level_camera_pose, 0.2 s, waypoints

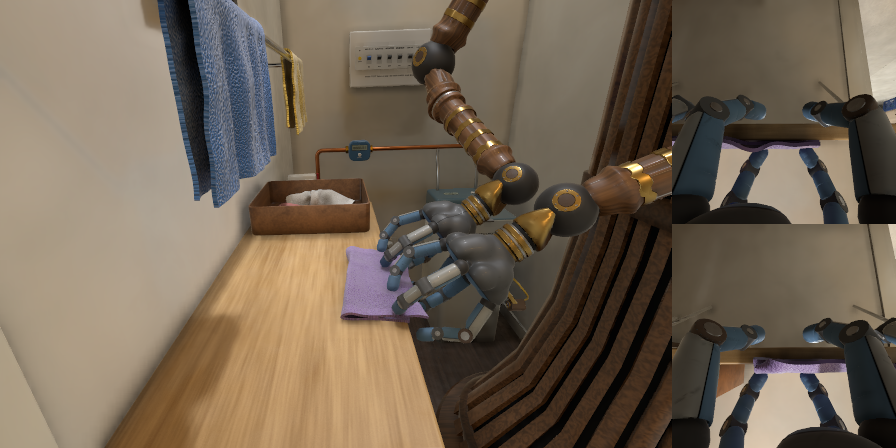R 116 347 643, -80 60 1, -43 -57 -70, 74, tips 0 -47 179, 47 0 179, 0 47 179, -47 0 179. L 116 348 486, -80 60 1, 42 56 -71, 73, tips 0 46 178, 45 0 178, 0 -46 178, -46 -1 178. Base. Camera 1202, -1 36 93, 100 3 0
R529587411420560501457443430074t500500500i500500500m500500500r500500500 L529587372420560501542556429073t500500500i500500500m500500500r500500500 B500500500

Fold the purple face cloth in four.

R529586411420560501456443430069t500502500i499500500m500498500r502500500 L528586372421561501542556429064t500495499i493500498m500507498r508501498
